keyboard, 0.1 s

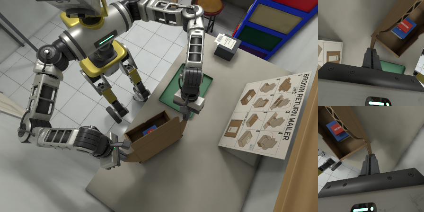R -130 656 34, 33 93 -17, 23 -25 -94, 2. L 124 658 198, 3 92 -38, -82 24 52, 2. Base. Camera 1702, 1 94 35, 100 -1 0

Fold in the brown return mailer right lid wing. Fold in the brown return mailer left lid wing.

R> f1 w5 i1 e7 l1 L> a4 f1 w1 q6 j1
